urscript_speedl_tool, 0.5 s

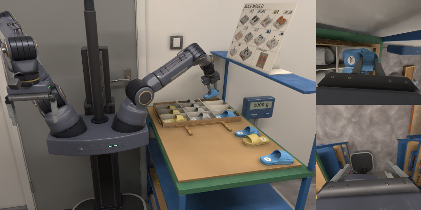R -389 336 736, 0 100 0, -98 0 -18, 110. L 365 522 1615, 29 92 26, 93 -34 17, 31. Base. Camera 642, 0 36 93, 100 0 0

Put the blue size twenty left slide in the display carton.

speedl(in_tool([0.000, 0.000, 0.000, 0.00, 0.00, 0.00]), a=5) # right
rq_move(0) # right
speedl(in_tool([-0.019, -0.018, 0.094, 0.38, -0.01, 0.11]), a=5) # left
rq_move(185) # left
set_base([0.000, 0.000, 0.000])
